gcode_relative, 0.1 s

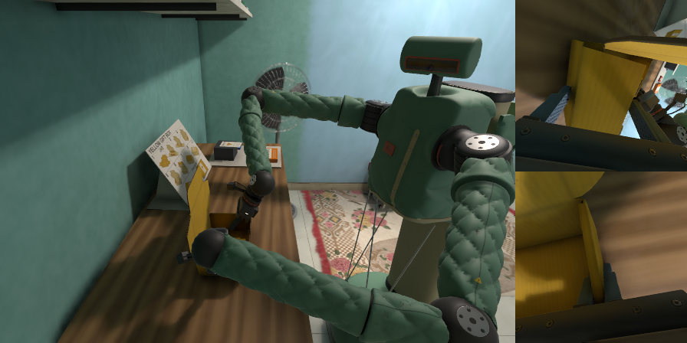R 766 -73 25, 51 -16 -85, -30 -95 0, 9. L 840 139 96, -22 -70 -68, -20 -65 73, 92. Base. Camera 939 815 689, -26 -86 -44, -96 29 0

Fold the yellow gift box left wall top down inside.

T1 G91 G1 X0.0 Y0.0 Z0.0 A0.0 B0.0 C0.0 S8.6
T2 G91 G1 X-1.5 Y-4.9 Z1.7 A-0.8 B0.2 C0.0 S91.7
